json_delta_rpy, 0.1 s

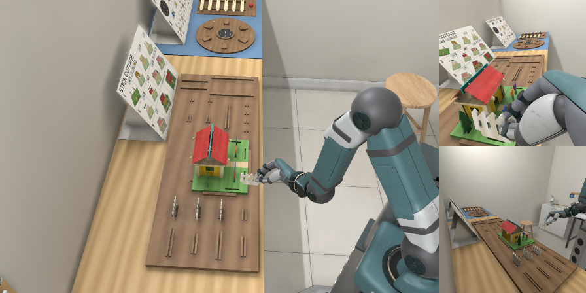R -46 -482 196, 36 -67 -65, -88 -47 0, 0, tips 16 39 124, 21 54 125, 4 52 126. Base. Camera 663 -148 1258, -53 -37 -76, -58 82 1

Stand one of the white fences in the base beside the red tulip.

{"arm": {"position": {"x": 1.3, "y": -0.6, "z": -0.2}}, "base": {"forward": 0.2, "left": 0.0, "turn_left": -0.2}}
